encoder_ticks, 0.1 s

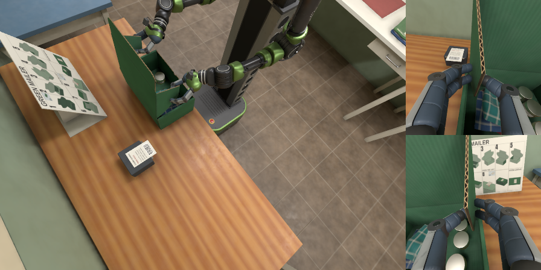R joints 5 -24 115 67 -49 31, 514 -173 207, 93 -1 -37, -1 -100 0, 0, tips 0 -8 143, 12 9 145, -12 9 145. L joints -6 -23 115 62 -40 37, 516 126 207, 93 0 -36, 0 -100 0, 0, tips 0 8 143, 12 -9 145, -12 -9 146. Torso joints 715. Base. Camera 728 479 934, -28 -19 -94, -79 60 12
2107,1779,3357,2809,1486,2399,0,0,-8,143,12,9,145,-12,9,145,1979,1783,3353,2755,1596,2468,0,0,8,143,12,-9,145,-12,-9,146,715,0,0,2048

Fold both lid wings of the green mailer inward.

2109,1777,3328,2852,1503,2334,0,0,-7,143,12,6,145,-12,6,144,1980,1783,3324,2809,1614,2404,0,0,7,143,12,-8,145,-12,-7,144,715,0,0,2048
